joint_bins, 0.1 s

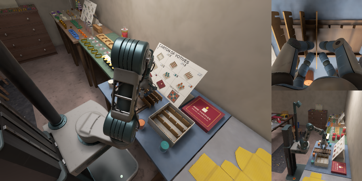R joints 60 -90 14 117 0 49 -100, 433 22 76, 0 0 -100, -64 77 0, 24, tips 0 -22 158, 22 0 158, 0 22 158, -22 0 158. Torso joints 542. Base. Camera 18 -337 694, 48 49 -73, 74 -67 4

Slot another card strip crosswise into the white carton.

128 128 130 129 128 124 128 39 128 128 128 128 128 128 128 128 128 128 128 128 128 128 128 128
